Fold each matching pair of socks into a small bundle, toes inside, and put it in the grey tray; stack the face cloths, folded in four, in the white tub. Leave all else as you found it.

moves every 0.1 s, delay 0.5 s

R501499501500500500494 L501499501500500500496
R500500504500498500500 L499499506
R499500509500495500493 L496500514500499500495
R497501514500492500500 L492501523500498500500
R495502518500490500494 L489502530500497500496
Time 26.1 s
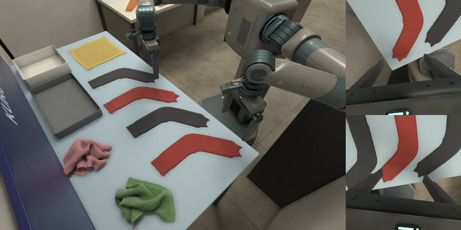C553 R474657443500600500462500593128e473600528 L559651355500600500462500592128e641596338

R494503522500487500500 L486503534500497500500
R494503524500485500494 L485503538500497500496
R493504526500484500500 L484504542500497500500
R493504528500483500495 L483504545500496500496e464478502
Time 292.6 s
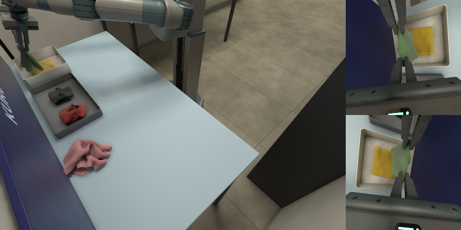C553 R294645483491591461430466437008e351600576 L309645466460592495570534563010e418580445

R490512494494501507500 L490512493494501507500e495507504
R490510494493501508500 L491510493493500508500
R490507494492500509500 L491507493492500509500
R491506494492500509500 L492506493492500509500
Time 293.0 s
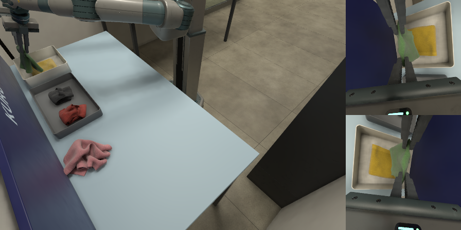C553 R292648482488590459430462439008e351603577 L307648465458590493570538561010e418582445

R493505495493500508500 L493506494493500508500
R495506496495500507500 L495506496495500506500
R498507498 L499507498497500504500
R501508500498500503500 L502509500
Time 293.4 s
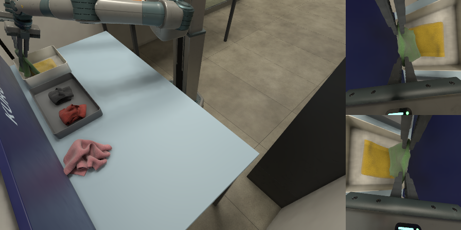C553 R288653480481587454433455442008e350606580 L303653463452587488567546558010e417583445

R505509503 L506510503
R508511505 L508511504
R510512507 L510511506
R511512509 L511512508
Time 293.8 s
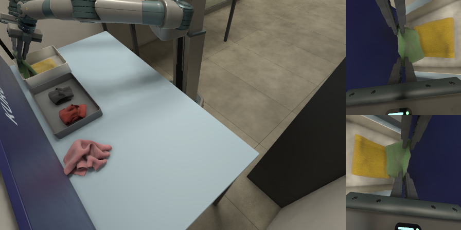C553 R285655479474581448437445445008e350610585 L300655461444581482563555554010e417583445

R512512510500500500500 L512513509e498502502
R513514511501500499500 L514514510500500499500
R515515512 L515515512501500498500
R516517514502500498500 L517517513502500498500
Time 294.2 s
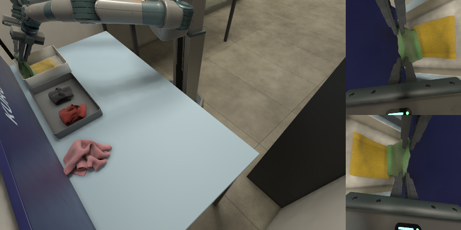C553 R286658479473580447438443446008e349612588 L301658462443580481562557554010e417584444

R517517514502500498500 L518518514503500497500
R518517515503500497500 L518518514503500497500
R518517515503500497500 L519517514503500497500
R519518515503500497500 L519517514502500497500
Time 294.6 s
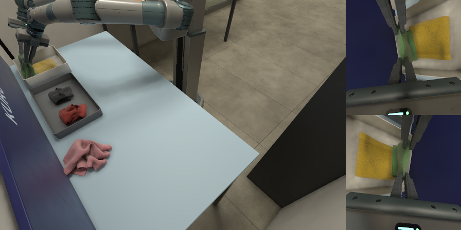C553 R289662482473580447438443446008e349615592 L304662465443580481562557554010e418584444

R518518515503500497500 L519517514503500497500
R518517515503500496500 L519517515503500496500
R517516514503500496500e501503508 L517516514503500496500e497506503
R516515513503500496500 L517515513503500496500
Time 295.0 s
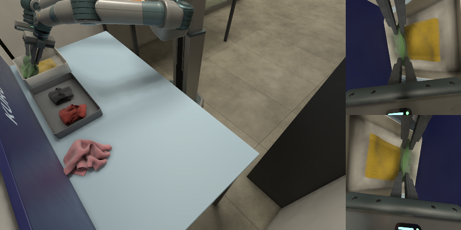C553 R294668487475582448436446445008e349618598 L309669469446582483564554555010e418585443

R515513512503500497500 L515514512503500497500
R514511511503500497500 L514511510503500497500
R513509510503500497500 L513510509502500497500
R511508509503500497500 L512508508502500497500
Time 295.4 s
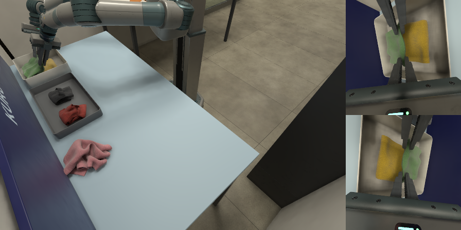C553 R299674491478584451435450444008e350620603 L314674474448584485566550557010e418586442

R510507508503500497500 L510507507502500497500
R508506506 L508506506
R506503504
R504501502501500499500
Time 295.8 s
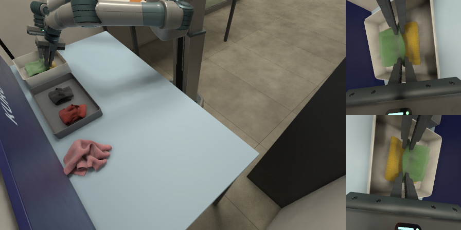C553 R303678495480586453433453443008e350620605 L318678477451586488567546558010e418587442

hold
L503499500
hold
hold
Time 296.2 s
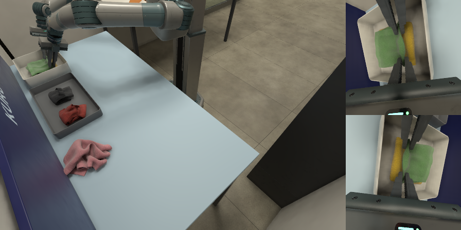C553 R306681497483588455432457441008e350621606 L321681480454588490569543559010e417588442

R501499500501500500510 L502499500501499499508
L502498500501499499510
R502498500501500499500 L502498500501500499506
R502498500501500499508 L502498500501500499506
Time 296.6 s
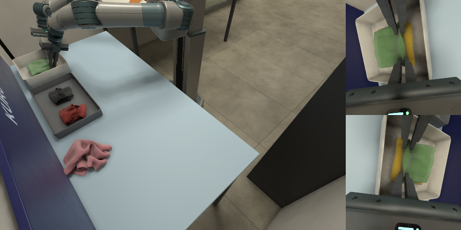C553 R306681498483588456431457441008e350621607 L321681480454588490569543559010e417588442

R502497501502500498500 L502497500501500499500
R502496501502500498508 L502496500502500498508
R503494501502500498500 L502495501502500498500
R503493501502500498500 L502494501503500498500
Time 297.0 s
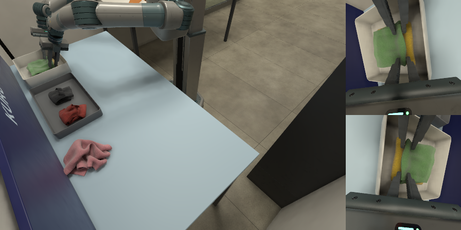C553 R306681498484588456431458441018e350621606 L322681480454588490569542559020e417588442

R503491501502500498500 L503492502502500498500
R503490501502500498500 L504490502502500498500
R504487502502500498500 L505487502502500498500
R505486504502500498500 L506485502502500498500
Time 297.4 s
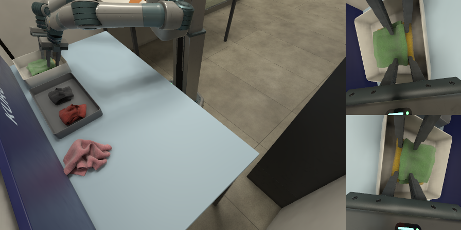C553 R306681498485589457431460440034e350620605 L322681481456589491569540560034e417588442

R505484504502500498500 L507484503502500498500
R506483505502500498503 L507483504502500498503
R505482505 L508483503e501492501
R505482506501500498500 L508483502501500498500
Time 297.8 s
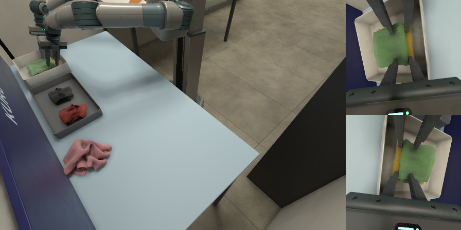C553 R307679498487590459430463439034e350619604 L322679481458590493570537561034e418588441

R504482506502500498500 L508482501501500498500
R504482506 L509482500502500498500
R504482507502500498500 L510482498502500498500
R503481507502500498500 L511482497502500498500
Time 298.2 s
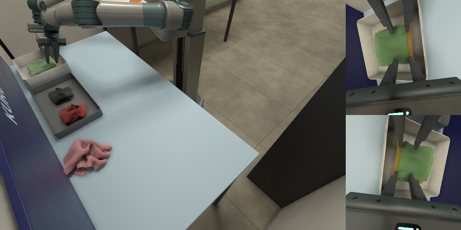C553 R308675500489591461429465439037e350616604 L324675482460591495571534561037e419586440

R502481508502500498500 L512481496502500498500
R502482507502500498500 L512482496502500498500
R502484507e500489498 L511484495
R502487505501500499500 L510487496501500498500
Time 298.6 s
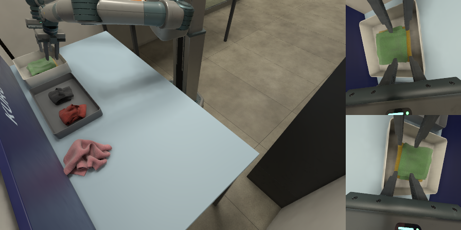C553 R309670502491592462428468438037e350614605 L326670483462592496572532562037e420583440

R501491503501500499500 L507491498501500499500
hold
hold
L502499499
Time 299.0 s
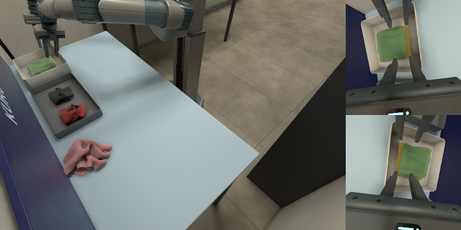C553 R309664504493593464427471438037e350610605 L329664481464593498572529563037e423579436

hold
hold
L507498491500498499500e502498497
L513497482499496499500
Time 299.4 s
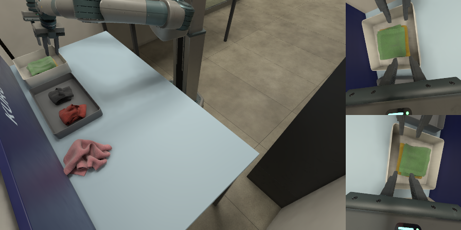C553 R309661505494594465427472437037e350608605 L331661481465594499573528563037e424578435

L521495471499493498500
L526494465499491498500
L530494459499490497500e520491477
L533494454498489496500e523489476
L535493450498488496500e525489475
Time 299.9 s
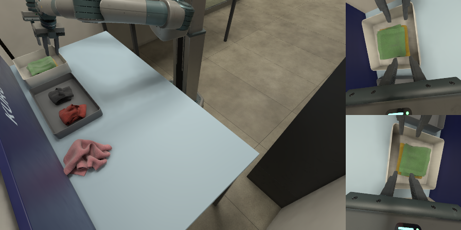C553 R309661505494594465427472437037e350608605 L331661480465594499572527563037e424578435

L538493448498487496500e527490474
L540493445498486496500e530490473
L541493443498486496500
L541494442498486496500
